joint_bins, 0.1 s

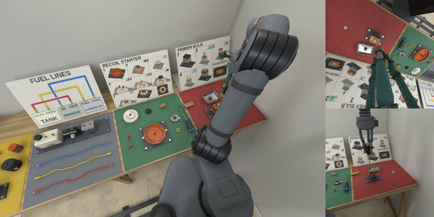R joints -33 42 20 91 -24 83 42, 546 30 243, 0 -1 -100, -96 -27 1, 31. Torso joints 831. Camera 6 191 772, 51 18 -84, 33 -94 0

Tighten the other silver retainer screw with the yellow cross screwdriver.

130 125 128 129 128 128 85 30 128
